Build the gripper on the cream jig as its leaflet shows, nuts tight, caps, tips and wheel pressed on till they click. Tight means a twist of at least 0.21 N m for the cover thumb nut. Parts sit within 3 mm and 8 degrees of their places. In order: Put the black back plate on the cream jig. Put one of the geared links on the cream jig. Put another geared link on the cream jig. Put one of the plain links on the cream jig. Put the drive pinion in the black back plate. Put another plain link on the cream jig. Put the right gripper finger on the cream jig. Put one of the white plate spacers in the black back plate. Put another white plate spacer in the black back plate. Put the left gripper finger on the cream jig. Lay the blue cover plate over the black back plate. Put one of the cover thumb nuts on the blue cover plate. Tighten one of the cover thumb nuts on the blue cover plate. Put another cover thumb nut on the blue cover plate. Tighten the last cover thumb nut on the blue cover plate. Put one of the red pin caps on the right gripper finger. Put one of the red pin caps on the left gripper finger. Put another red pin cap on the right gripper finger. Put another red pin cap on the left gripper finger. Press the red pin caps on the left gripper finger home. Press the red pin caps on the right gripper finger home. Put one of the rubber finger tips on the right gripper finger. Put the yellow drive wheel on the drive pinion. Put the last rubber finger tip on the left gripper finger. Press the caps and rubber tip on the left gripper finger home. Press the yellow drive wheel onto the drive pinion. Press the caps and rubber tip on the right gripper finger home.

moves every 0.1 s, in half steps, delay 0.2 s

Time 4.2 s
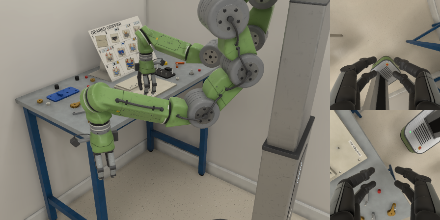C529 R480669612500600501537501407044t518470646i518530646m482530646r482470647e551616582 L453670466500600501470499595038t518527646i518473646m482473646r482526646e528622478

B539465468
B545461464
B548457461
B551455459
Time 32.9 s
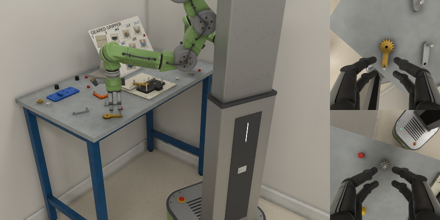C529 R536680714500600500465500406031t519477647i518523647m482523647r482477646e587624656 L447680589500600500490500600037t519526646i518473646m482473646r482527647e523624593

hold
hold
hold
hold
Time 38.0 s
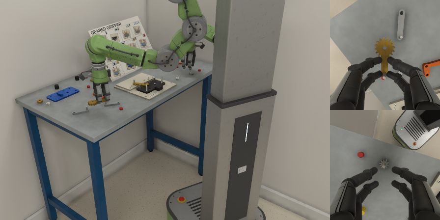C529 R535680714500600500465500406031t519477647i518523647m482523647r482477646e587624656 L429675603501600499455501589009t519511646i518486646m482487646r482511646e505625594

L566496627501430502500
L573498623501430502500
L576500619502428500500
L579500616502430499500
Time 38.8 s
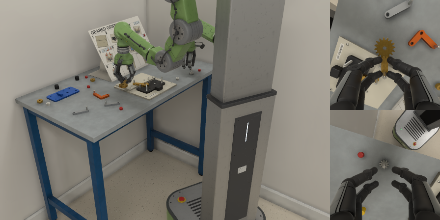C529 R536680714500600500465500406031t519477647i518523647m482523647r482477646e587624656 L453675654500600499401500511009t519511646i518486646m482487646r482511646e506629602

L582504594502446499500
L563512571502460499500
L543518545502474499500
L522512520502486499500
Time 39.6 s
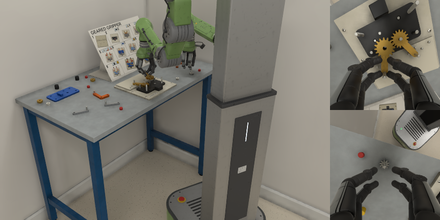C529 R536680714500600500465500406031t519477647i518523647m482523647r482477646e587624656 L476678683500600499410500456009t519511646i518486646m482487646r482511646e506630614

hold
L500498500t499473484i501538476m501536478r501466479
L499498498
L499498498
hold
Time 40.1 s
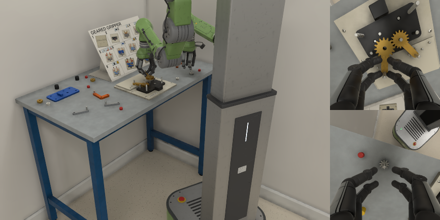C529 R536680714500600500465500406031t519477647i518523647m482523647r482477646e587624656 L476679683500600499410500457009t519511646i518486646m482487646r482511646e506630613

hold
hold
L502502499
L503506497500502498500
L503508497
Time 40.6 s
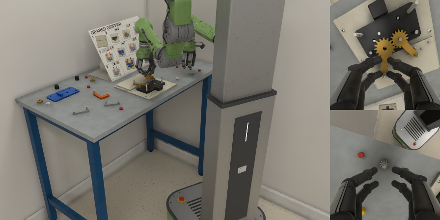C529 R536680714500600500465500406031t519477647i518523647m482523647r482477646e587624656 L476679682501600499410500457009t519511646i518486646m482487646r482511646e506630613

L502506499
L500506498
L500508498
L500512498
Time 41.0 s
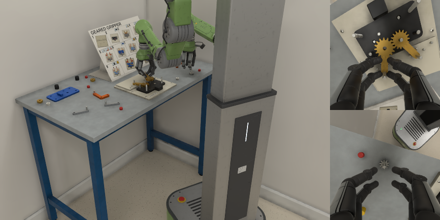C529 R536680714500600500465500406031t519477647i518523647m482523647r482477646e587624656 L476681682501600499410501457009t519511646i518486646m482487646r482511646e506631613

L502514499
L502516499
L502514499
L503510497
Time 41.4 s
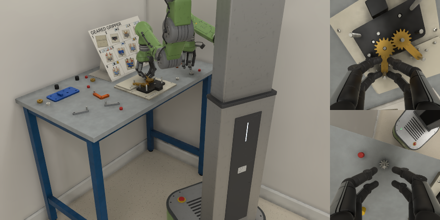C529 R536680714500600500465500406031t519477647i518523647m482523647r482477646e587624656 L476683682501600499410501457009t519511646i518486646m482487646r482511646e506631613

hold
hold
Lt499478488i501530484m501528485r501473486
L500498498t500492497i500511496m500510496r500490496
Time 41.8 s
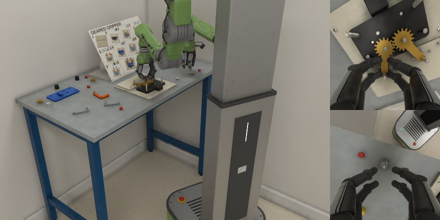C529 R536680714500600500465500406031t519477647i518523647m482523647r482477646e587624656 L476685682501600499410501457009t519512646i518486646m482487646r482512646e506631612

Lt500501500i500499500m500499500r500501500
Lt500501500
Lt500502500i500499500m500499500r500501500
Lt500502500i500499500m500498500r500501500
L502498499t500506500i500495500m500494500r500506500
L502494499t500511500i500488499m500486500r500514500
L502482499t500510500i500486499m500484500r500514500
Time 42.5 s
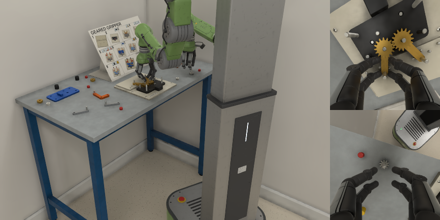C529 R536680714500600500465500406031t519477647i518523647m482523647r482477646e587624656 L476685682501600499410501457015t519515646i518483647m482485646r482514646e506631613

L501472496500498500500i500490500m500484501r500508500
L495464488500492500500t500503500m500492500
L479460476500484500500i500501501m500500501
L453466448500466500500i500503500m500504500r500499500
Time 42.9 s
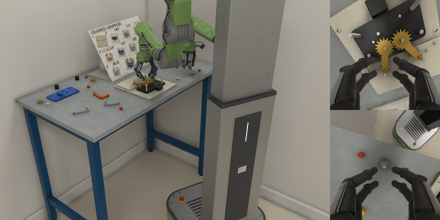C529 R536680714500600500465500406031t519477647i518523647m482523647r482477646e587624656 L476682682502600499410501457039t519526646i518471646m482471646r482527646e506631613

L427476419498450501500i500503500
L413488399498436501500m500503500
L409494390500428502500
L410500386500422502500
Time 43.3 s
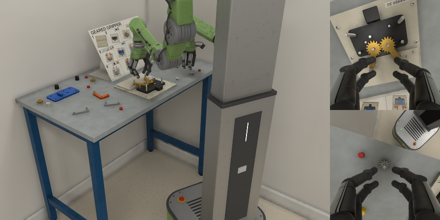C529 R536680714500600500465500406031t519477647i518523647m482523647r482477646e587624656 L467676672501600500422501438039t519527646i518472646m482472646r482527646e506631608

L415500383498420501500
L420500378498422501500
L430500374498424501500
L445508369498428501500
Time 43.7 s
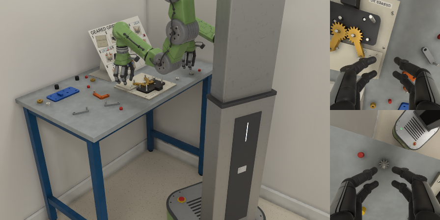C529 R536680714500600500465500406031t519477647i518523647m482523647r482477646e587624656 L448675650501600501464501407038t519527646i518473646m482473646r482527646e505632601

L462516376498436501500
L481528409498452501500
L492534447496468501500
L499524477498484501500
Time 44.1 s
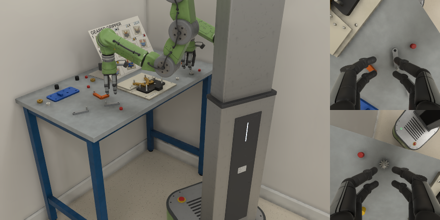C529 R536680714500600500465500406031t519477647i518523647m482523647r482477646e587624656 L436677624501600501514501401038t519527646i518473646m482473646r482527646e505633596

hold
hold
hold
hold
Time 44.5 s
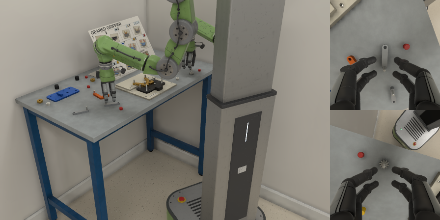C529 R536680714500600500465500406031t519477647i518523647m482523647r482477646e587624656 L435682617501600501529500404038t519527646i518473646m482473646r482527646e507634595

hold
L500514498t500495500i500505500m500504500r500496500
L500530500498500501500
L500538500t500495500m500505500r500496500
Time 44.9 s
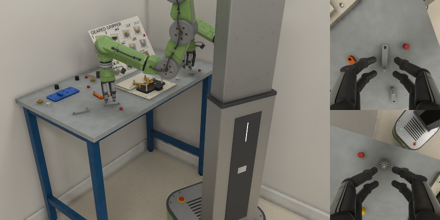C529 R536680714500600500465500406031t519477647i518523647m482523647r482477646e587624656 L435682617500600500528500404038t519527646i518473646m482473646r482527646e507634595

L500534500t500495500i500505500m500504500r500496500
L502524499t500495500m500504500r500496500
L502512499t500495500i500504500m500504500r500496500
Lt500496500i500504500m500504500r500496500
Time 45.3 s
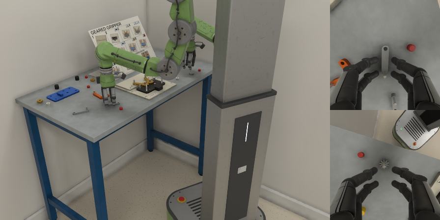C529 R536680714500600500465500406031t519477647i518523647m482523647r482477646e587624656 L434689618500600499528499404025t519520646i518479646m482479646r482521646e507635595

Lt500496500i500504500m500504500r500496500
Lt500495500i500504500m500504500r500496500
Lt500495500i500504500m500504500r500496500
Lt499500500i500504500m500504500r500496500
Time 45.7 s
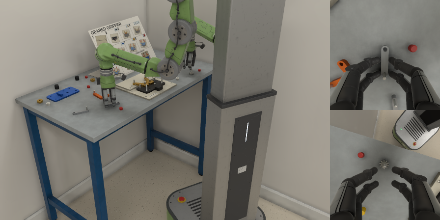C529 R536680714500600500465500406031t519477647i518523647m482523647r482477646e587624656 L434690618500600499528500404015t519514646i518483646m482483646r482517646e508635595

L502504499t500501500i500499500m500499500r500496501
Lt500494497i500508497m500508497r500493497
Lt500482492i500522490m500522489r500479489
Lt500474486i500535481m500535480r500467480
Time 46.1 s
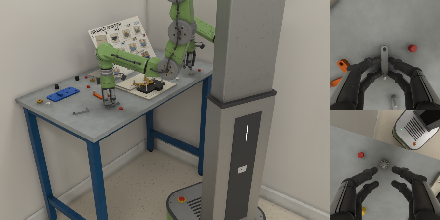C529 R536680714500600500465500406031t519477647i518523647m482523647r482477646e587624656 L434690618500600499529499404014t519514647i518483646m482485647r482514647e508635595

Lt500473485i500538478m500537477r500465478
Lt500474485i500537478r500466479
Lm500536478
L502500499
L502496499
L504490499
L502480499
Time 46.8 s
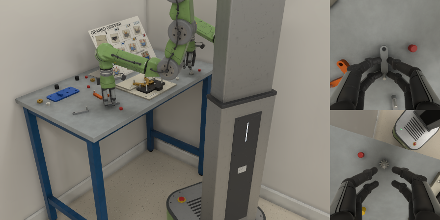C529 R536680714500600500465500406031t519477647i518523647m482523647r482477646e587624656 L434690618500600499528499404009t519511646i518485645m482487645r482512645e508635595

L502472499
L502466499
L502468499
L502474500
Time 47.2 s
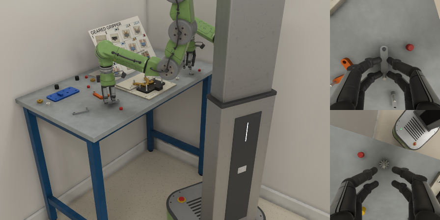C529 R536680714500600500465500406031t519477647i518523647m482523647r482477646e587624656 L434686617500600499528499404009t519511646i518485645m482487645r482512645e508635595

hold
hold
L500498498
hold
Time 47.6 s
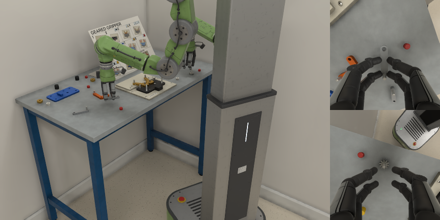C529 R536680714500600500465500406031t519477647i518523647m482523647r482477646e587624656 L435682618500600499528499404009t519511646i518485645m482487645r482512645e507634595

L502496500500502500500
L504488515500504500500
L508480535500510500500
L520480569502522500500
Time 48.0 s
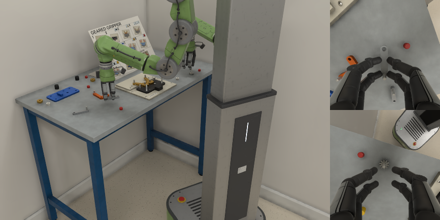C529 R536680714500600500465500406031t519477647i518523647m482523647r482477646e587624656 L434682618500600499528499404009t519511646i518485645m482487645r482512645e507634595

L536486597502534499500
L555492612500544498500
L569496613500548498500
L578498605502546500500
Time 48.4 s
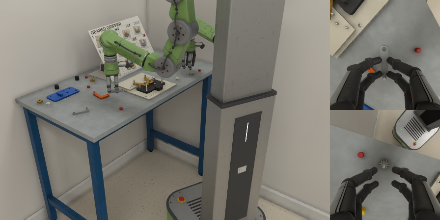C529 R536680714500600500465500406031t519477647i518523647m482523647r482477646e587624656 L440678634500600499510499400009t519511646i518485645m482487645r482512645e506633597

L576498592504542499500
L563500571502532499500
L544500548502520499500
L525500525
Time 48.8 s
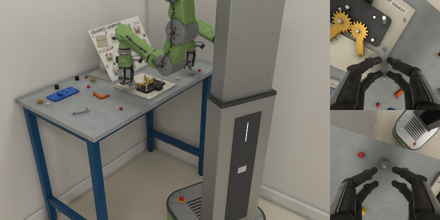C529 R536680714500600500465500406031t519477647i518523647m482523647r482477646e587624656 L455678654500600499479499402009t519511646i518485645m482487645r482512645e507633600

hold
hold
hold
L500504500500502498500
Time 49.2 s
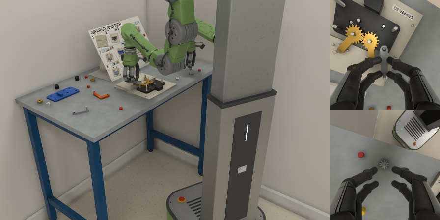C529 R536680714500600500465500406031t519477647i518523647m482523647r482477646e587624656 L459678659500600500473500404009t519511646i518485645m482487645r482512645e508633602

L498510501
L498512500
L500508498
L502508499
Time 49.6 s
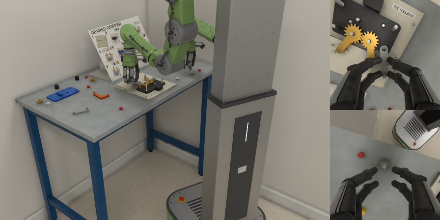C529 R536680714500600500465500406031t519477647i518523647m482523647r482477646e587624656 L458680659501600500472500404009t519511646i518485645m482487645r482512645e507633602

L502508500
L502512499
L500514498
L500518498
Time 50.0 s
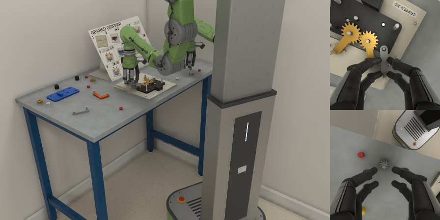C529 R536680714500600500465500406031t519477647i518523647m482523647r482477646e587624656 L459682659501600500472500404009t519510646i518485645m482487645r482512645e507634602

L500516498
L500510498502500500500
hold
hold
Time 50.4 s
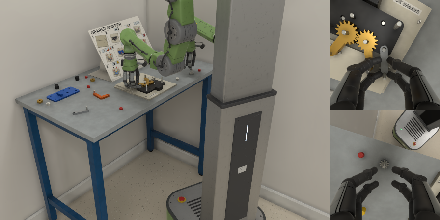C529 R536680714500600500465500406031t519477647i518523647m482523647r482477646e587624656 L459686659501600500472501404009t519510646i518485645m482487645r482512645e508634601

hold
R502512500500498500500t500503500i500497500m500497500r500502500 Lt500481490i500529485m500528485r500473485
R502524500500496500500t500505500i500494500m500495500r500505500 L500498498t500493497i500511496m500510496r500490496
R502530499t500505500m500495500 Lt500501500i500499500m500499500r500501500
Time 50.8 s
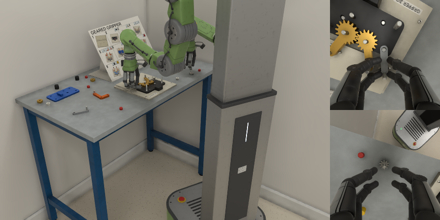C529 R536680714500600500465500406031t519477647i518523647m482523647r482477646e587624656 L459686659501600501472501404009t519510646i518485645m482487645r482512645e508634601

R502528499t500505500i500494500m500495500r500505500 Lt500501500m500499500
R503522497500500500500t500505500i500494500m500495500r500505500 Lt500501500i500499500m500499500r500501500
R502510499t500505500i500494500m500495500r500505500 Lt500502500i500499500m500499500r500502500
Rt500505500i500494500m500495500r500505500 Lt500507500i500495500m500495500r500506500
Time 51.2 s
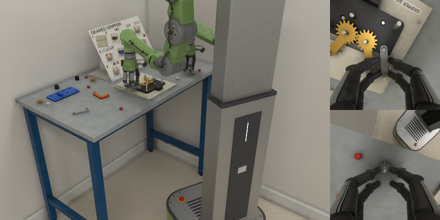C529 R536686714500600500466500406017t519483647i518517647m482517647r482482646e587625656 L458685659501600501472501404014t519513646i518483646m482485646r482514646e508634601

Rt500505500m500495500r500505500 L502494500t500513500i500487500m500487500r500513500
Rt500501500i500498499m500498500r500502500 L502484500i500485500r500513500
R500500498t500503498i500494497m500496498r500504498 L500472498500502500500i500485501m500493501r500507501
L496464493500510500500i500487501
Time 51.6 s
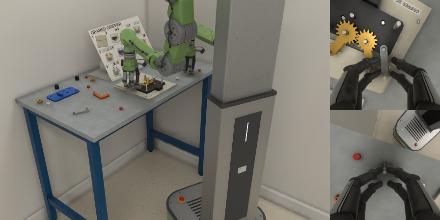C529 R536687714500600500466500406007t519488647i518512647m482511647r482488647e587626656 L458685659501600501472501404028t519523646i518478645m482477646r482523646e508634601

Rt500504499i500493498m500496499r500504499 L484460480500522500500i500498501
Rt500504499m500497499 L462466454500548500500i500506500
L440476426500576500500t499501501
R502496499 L425488410500596502500
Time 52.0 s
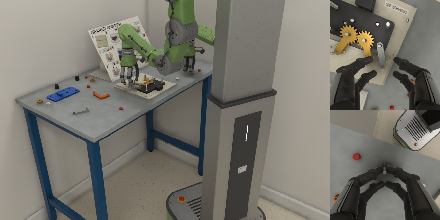C529 R536687714500600500466500406006t519488646i518511647m482508645r482492645e587626656 L456678657501600501462502408044t519526646i518466647m482472647r482527647e507633601

R500494498 L422496405500606502500i500503500
R500488500 L422498407498608501500
R502482500 L423498409500610502500i500501500
R502472500 L425500410499610504500
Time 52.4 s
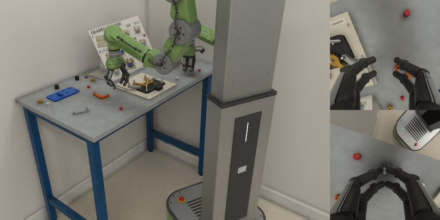C529 R536686714500600500466500406006t519488647i518510647m482507645r482492645e587626656 L441676639502600501412502453039t518527647i518473646m482473647r482527647e505631600

R502466499 L425500410499610504500
R502468499 L423498409500608502500
R502476499 L422500407500608502500
L422506407501604502500
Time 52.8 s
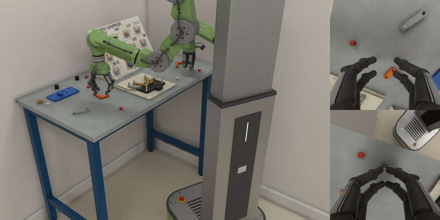C529 R536680714500600500466500406006t519488647i518510647m482507645r482492645e587624656 L424676621501600500404501528038t518527647i518473646m482473647r482527647e498627598

L428514415501594502500
R502498499 L449526438499570504500
L472530464499546504500
L492520484499524504500
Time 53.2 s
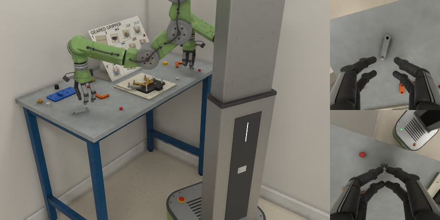C529 R536678714500600500466500406006t519488647i518510647m482507645r482492645e587624656 L409678603502600501444500583038t518527647i518473646m482473647r482527647e485623596

L499506496
hold
hold
hold
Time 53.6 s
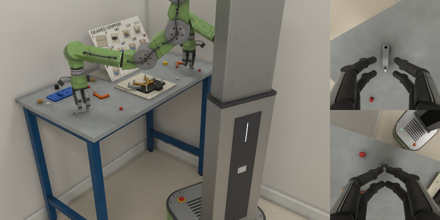C529 R536678714500600500466500406006t519488647i518510647m482507645r482492645e587624656 L406682600501600500458500591038t518527647i518473646m482473647r482527647e483623595

hold
R497478495500492500500
R489458487500480500500
R464452461500458500500
R439462430500436500500
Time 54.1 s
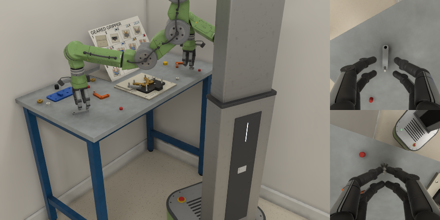C529 R536677713500600500468500405006t519488647i518510647m482507645r482492645e587623656 L406682600500600500457500590038t518527647i518473646m482473647r482527647e483623595

R419474410500420500500
R410488402498410500500
R407496399498404500500
R407498397498402501500
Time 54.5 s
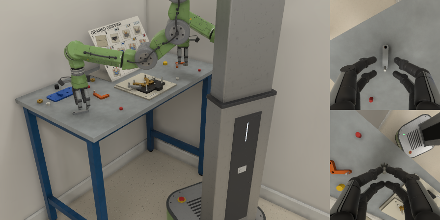C529 R524669701500600501509501400006t519488647i518510647m482507645r482492645e583620653 L406682600500600500457500590038t518527647i518473646m482473647r482527647e483623595

R407500397498402501500
R409504400498404501500
R414514405500410502500
R424526416499422504500
